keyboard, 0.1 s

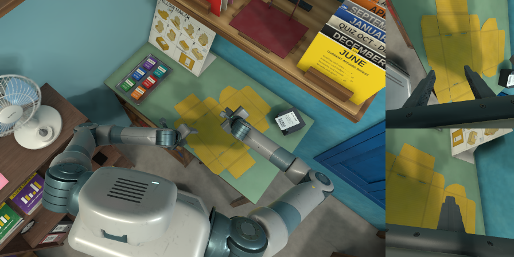R 180 1167 530, -9 73 68, 70 -44 57, 0. L -10 1195 399, 38 87 31, 68 -49 55, 70. Base. Camera 1369, 0 94 35, 100 0 0

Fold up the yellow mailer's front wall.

R> a1 f18 w1 L> f21 w1
